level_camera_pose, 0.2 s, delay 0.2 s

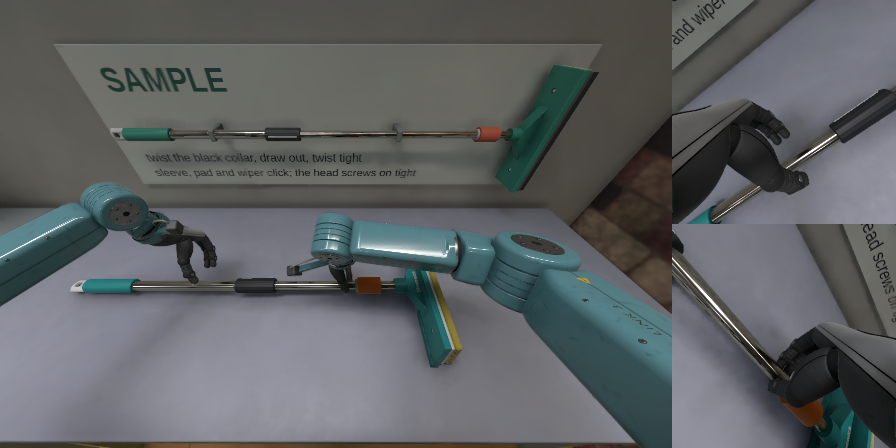R 25 477 317, 22 95 -24, 2 25 97, 14, tips 16 34 123, 21 62 124, 5 63 124. L -322 439 333, 15 93 -34, -2 -34 -94, 54, tips 15 -12 125, 21 -81 126, 4 -82 125. Base. Head 0 41. Camera 531, 0 66 75, 100 0 0
R506619329522595476502525597014t500500500i500500500m500500500 L420610333515593466498466406054t500500500i500500500m500500500 B500500500 E500500

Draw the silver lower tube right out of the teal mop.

R506619329522595476502525597000t507548468i498466482m500481491 L394612332510598481499481402043t500494500i500506500m500507500
